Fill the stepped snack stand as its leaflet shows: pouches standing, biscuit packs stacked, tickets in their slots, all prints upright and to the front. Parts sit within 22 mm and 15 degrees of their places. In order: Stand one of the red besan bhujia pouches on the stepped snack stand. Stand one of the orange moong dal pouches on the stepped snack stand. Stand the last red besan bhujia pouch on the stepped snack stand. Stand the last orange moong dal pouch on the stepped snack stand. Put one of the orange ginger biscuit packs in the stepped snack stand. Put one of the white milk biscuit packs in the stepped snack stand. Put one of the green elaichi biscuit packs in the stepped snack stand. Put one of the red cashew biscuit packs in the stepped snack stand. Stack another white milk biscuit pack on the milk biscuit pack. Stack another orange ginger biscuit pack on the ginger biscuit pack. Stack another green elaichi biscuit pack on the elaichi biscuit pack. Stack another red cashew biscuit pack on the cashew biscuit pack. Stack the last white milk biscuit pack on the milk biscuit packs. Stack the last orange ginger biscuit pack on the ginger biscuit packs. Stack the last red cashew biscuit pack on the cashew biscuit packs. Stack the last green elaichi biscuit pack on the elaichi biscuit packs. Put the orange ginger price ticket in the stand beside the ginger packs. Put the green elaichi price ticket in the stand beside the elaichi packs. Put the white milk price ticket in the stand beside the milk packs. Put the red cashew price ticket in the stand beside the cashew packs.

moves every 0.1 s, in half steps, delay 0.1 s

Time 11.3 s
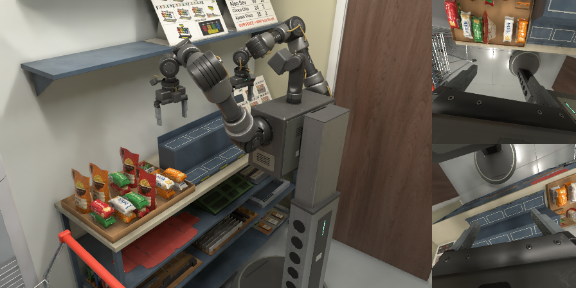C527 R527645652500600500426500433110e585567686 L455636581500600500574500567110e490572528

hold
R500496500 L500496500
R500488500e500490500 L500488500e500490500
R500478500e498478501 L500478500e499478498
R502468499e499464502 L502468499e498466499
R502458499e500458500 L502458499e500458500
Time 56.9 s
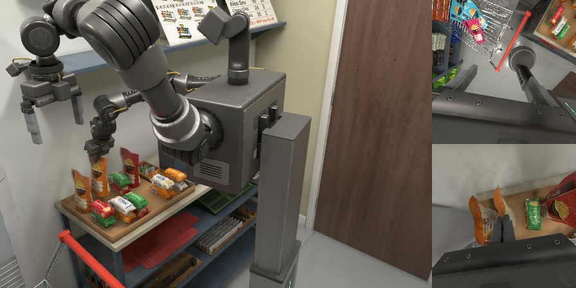C527 R370686588463588530563500578002e448603591 L406585443500600500547500588110e458521405

R502492499500498500500
R504484501
R512468505502494499500
R519454509501490498500e508454535
R534438515503486497500
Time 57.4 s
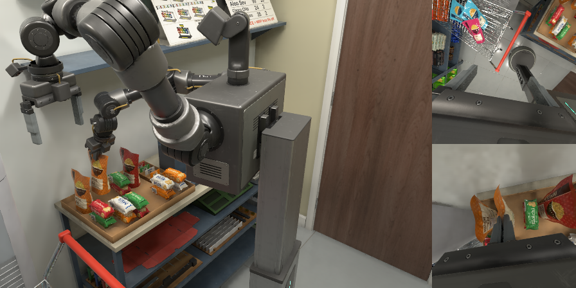C527 R371682589463588529560499580002e448601593 L406585443500600500547500588110e458521405

R550430521503482497500
R564420525505476496500
R574412530507470496500
R586416535507466494500
R595424538508464493500
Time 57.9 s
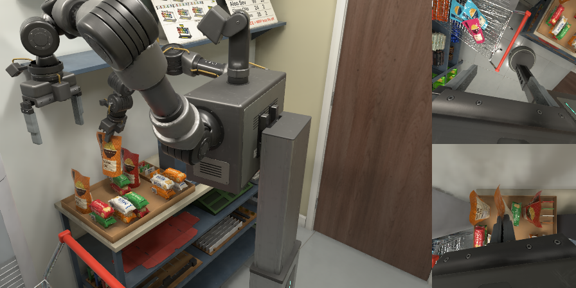C527 R388660596459588525539493592002e459579617 L406585443500600500547500588110e458521404

R601438539509462495500e579438589
R604452540510460497500
R611468544511458497500
R614480547511458497500
R616492553510458497500
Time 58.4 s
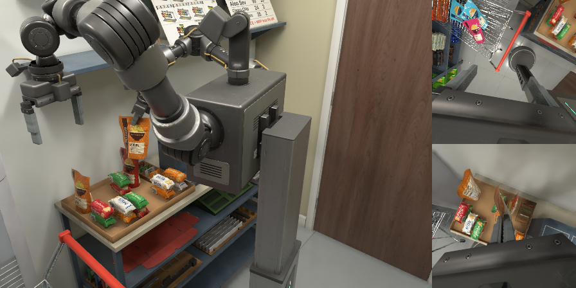C527 R416649607453587517504483598002e482569641 L406585443500600500547500588110e458521405

R615500557510458499500
R609504565511460501500e640524583
R605506573511460501500e661534579
R599508579509460502500e676552566
R594508585509460503500e690562549
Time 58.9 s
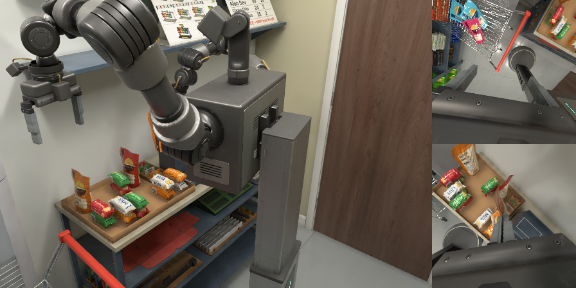C527 R441650622449585508472474593002e512573659 L406585443500600500547500588110e458521405

R590508590510460505500e694564527
R584506594510462505500
R579506597508464506500
R574508599508466506500
R565508604507468504500
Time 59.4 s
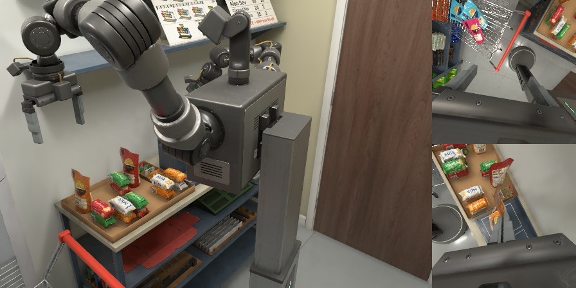C527 R464652647444583497445466576002e558589664 L407585443500600500547500588110e458521405

R553508607507470504500
R535508609506476505500
R522510608506480505500
R506510598505486503500
R497510587504492501500
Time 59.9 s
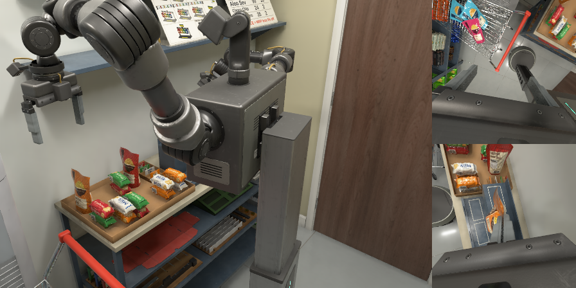C527 R475655677442581487431460560002e572595661 L407585443500600500547500588110e458521404

R490508566502496499500
R489506547
R493504527e480488504
R496502516
R498498507
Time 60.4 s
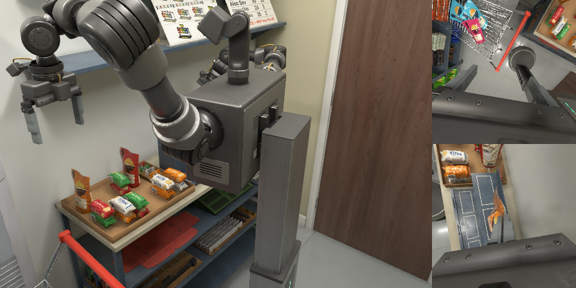C527 R473657688443581486429460558002e565594663 L406585443500600500547500588110e458521405

R499500502
hold
hold
hold
hold
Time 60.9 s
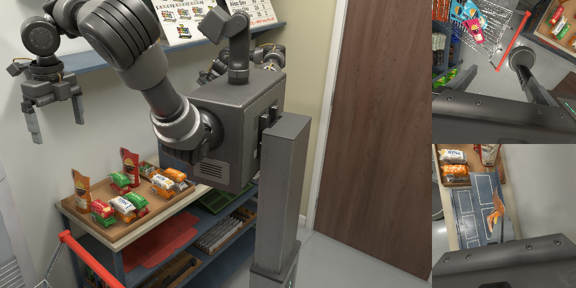C527 R472657689443581486429460558002e564593663 L407585443500600500547500588110e458521405

hold
hold
R502498499
hold
hold
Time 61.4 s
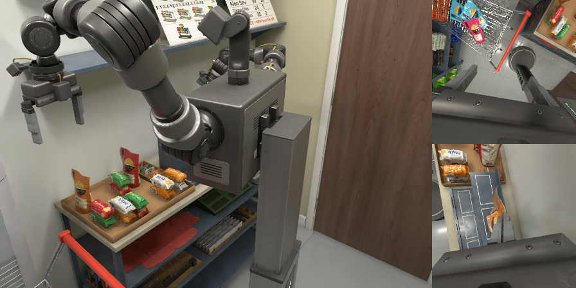C527 R473657689443581487429460558002e564593663 L407585443500600500547500588110e458521405

R501498498
hold
hold
hold
R500498500
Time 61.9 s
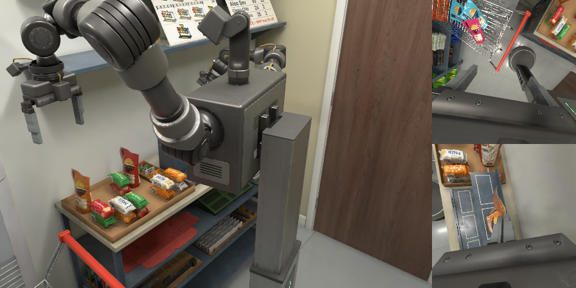C527 R473657689443581487429460558002e565593663 L407585443500600500547500588110e458521405

hold
hold
hold
hold
hold
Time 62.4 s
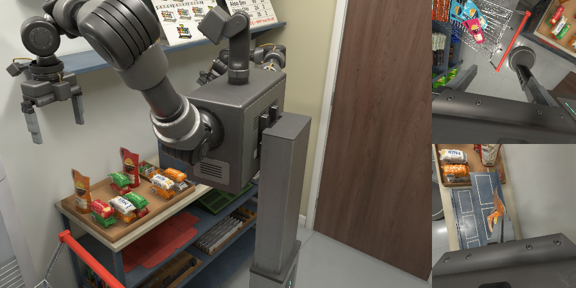C527 R473657689443581487429460558002e564593663 L407585443500600500547500588110e458521405

hold
hold
hold
hold
hold
